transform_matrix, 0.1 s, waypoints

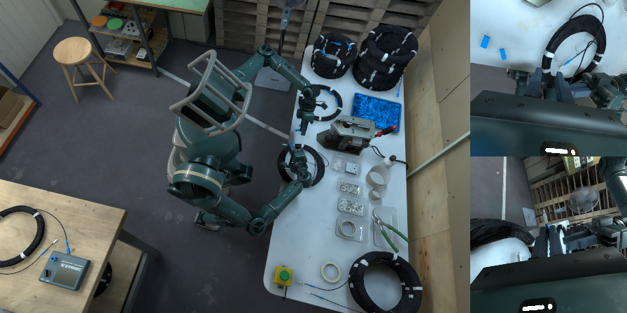R 375 165 835, -40 88 -27, -1 29 96, 6. L 419 256 850, 6 -44 -89, 21 -87 45, 26. Base. Camera 276 -542 2053, -11 43 -90, 97 24 0
right matrix: -0.916 -0.006 -0.402 0.375 -0.386 0.290 0.876 0.165 0.112 0.957 -0.268 0.835; gripper: 0.006
left matrix: 0.975 0.213 0.063 0.419 0.218 -0.869 -0.443 0.256 -0.040 0.446 -0.894 0.850; gripper: 0.026
base: 0.000 0.000 0.000

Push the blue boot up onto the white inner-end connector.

right matrix: -0.915 -0.007 -0.403 0.376 -0.387 0.299 0.873 0.165 0.114 0.954 -0.276 0.835
left matrix: 0.919 0.393 0.031 0.405 0.395 -0.917 -0.062 0.308 0.004 0.069 -0.998 0.827
base: -0.001 0.000 0.000
